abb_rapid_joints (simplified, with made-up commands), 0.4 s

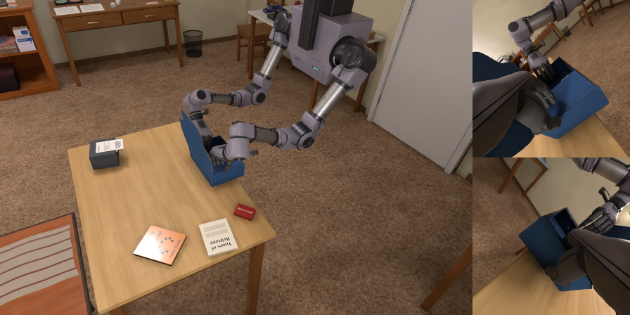R joints 24 -5 83 41 -98 -96, 535 -104 781, 25 16 -96, -22 97 10, 3, tips 15 42 122, 22 61 125, 5 59 124, -12 57 121, -30 56 109. L joints 29 -3 87 45 -106 -75, 541 115 848, 8 -15 -99, 3 99 -15, 26, tips 15 -26 124, 22 -66 126, 5 -67 125, -13 -67 122, -33 -68 110. Torso joints 422. Base. Camera 970 992 1702, -38 -67 -64, -88 47 2
T_ROB_R: MoveAbsJ [23.7,-4.6,83.1,41.3,-97.7,-96.3], v10, fine, tool0;
T_ROB_R: g_MoveTo 3.3;
T_ROB_R: Set_thumb [15.1,41.9,122.5];
T_ROB_R: Set_index [21.7,61.2,125.5];
T_ROB_R: Set_middle [5.0,59.2,124.4];
T_ROB_R: Set_ring [-11.7,57.2,121.0];
T_ROB_R: Set_little [-29.9,56.1,109.5];
T_ROB_L: MoveAbsJ [28.8,-2.8,87.4,45.1,-105.6,-74.9], v10, fine, tool0;
T_ROB_L: g_MoveTo 25.5;
T_ROB_L: Set_thumb [15.3,-26.4,124.2];
T_ROB_L: Set_index [22.2,-66.5,125.5];
T_ROB_L: Set_middle [5.0,-67.4,125.2];
T_ROB_L: Set_ring [-12.6,-67.3,121.6];
T_ROB_L: Set_little [-32.5,-68.4,109.5];
Set_torso [421.7];
Set_base [0.0,0.0,0.0];

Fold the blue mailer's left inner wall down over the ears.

T_ROB_R: MoveAbsJ [23.6,-4.7,83.1,41.3,-97.6,-96.4], v10, fine, tool0;
T_ROB_R: g_MoveTo 0.0;
T_ROB_R: Set_thumb [17.1,66.9,110.4];
T_ROB_R: Set_index [20.7,43.2,118.5];
T_ROB_R: Set_middle [5.0,51.9,121.3];
T_ROB_R: Set_ring [-11.7,54.0,119.8];
T_ROB_R: Set_little [-29.9,54.0,108.2];
T_ROB_L: MoveAbsJ [18.0,-6.1,97.0,35.3,-94.5,-85.8], v150, fine, tool0;
T_ROB_L: g_MoveTo 26.5;
T_ROB_L: Set_thumb [15.4,-26.3,124.2];
T_ROB_L: Set_index [22.3,-69.5,125.8];
T_ROB_L: Set_middle [5.0,-67.3,125.2];
T_ROB_L: Set_ring [-12.7,-67.2,121.6];
T_ROB_L: Set_little [-32.7,-68.2,109.5];
Set_base [0.1,0.0,0.0];
